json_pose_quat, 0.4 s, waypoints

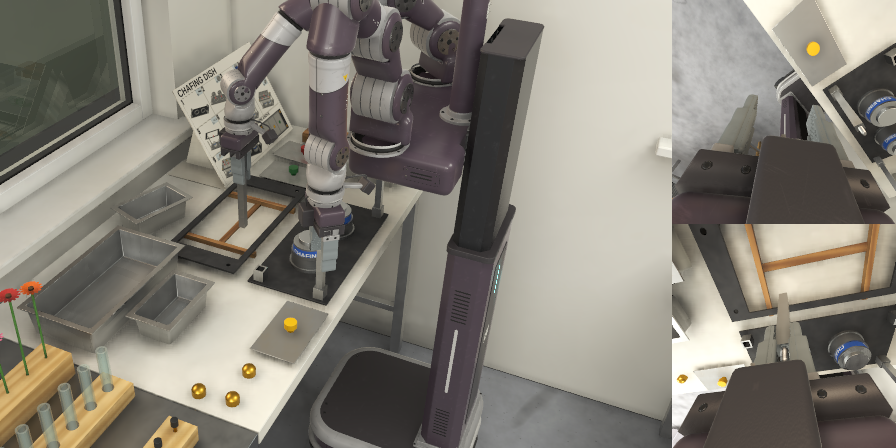R 399 160 975, 0 -1 -100, 1 -100 1, 16. L 78 418 1020, 0 0 -100, 66 -75 0, 60. Base. Camera -371 1486 1861, 31 -77 -55, -92 -39 4
{"right": {"position": [0.399, 0.160, 0.975], "rotation": [0.005, 1.000, 0.005, -0.001], "gripper": 0.016}, "left": {"position": [0.078, 0.418, 1.020], "rotation": [0.002, -0.935, -0.354, -0.002], "gripper": 0.060}, "base": [0.000, 0.000, 0.000]}

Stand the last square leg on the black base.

{"right": {"position": [0.402, 0.158, 0.975], "rotation": [0.004, 1.000, 0.005, -0.002], "gripper": 0.009}, "left": {"position": [0.080, 0.415, 1.021], "rotation": [0.002, -0.935, -0.354, -0.001]}, "base": [-0.015, 0.018, 0.000]}
